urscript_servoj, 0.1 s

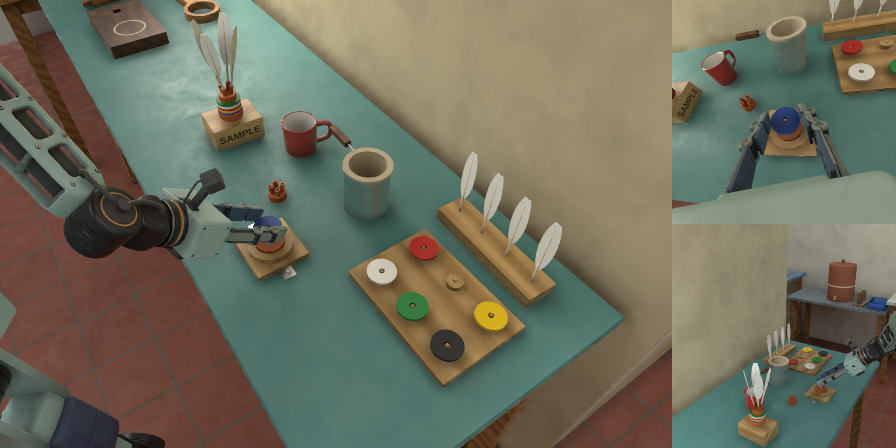R joints -104 71 -49 136 -10 -59 -120, 343 406 79, 50 59 -64, 76 -64 0, 48. Torso joints 427. Base. Camera 504 -118 693, -5 65 -75, 100 7 0
servoj([-1.8238, 1.2394, -0.8583, 2.3708, -0.1831, -1.0266, -2.1006])
rq_move(166)
set_torso([0.427])
set_base([0.000, 0.000, 0.0000])

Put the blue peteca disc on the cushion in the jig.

servoj([-1.8148, 1.2780, -0.8335, 2.3508, -0.1509, -1.0388, -2.1020])
rq_move(175)
